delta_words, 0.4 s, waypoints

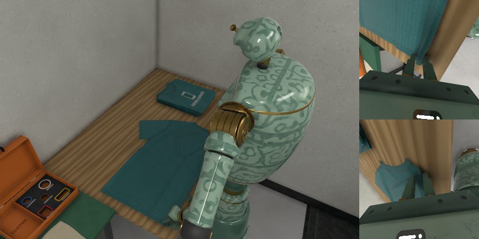R 316 1180 1211, -51 82 26, 73 57 -38, 20. L 17 1178 646, -51 82 26, 73 58 -37, 20. Base. Camera 1203, 4 66 75, 100 -6 0

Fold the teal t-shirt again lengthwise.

R right 7 up 19 near 4 tipaway 0 open 1 L right 8 up 19 near 4 tipaway 0 open 1 B500500500
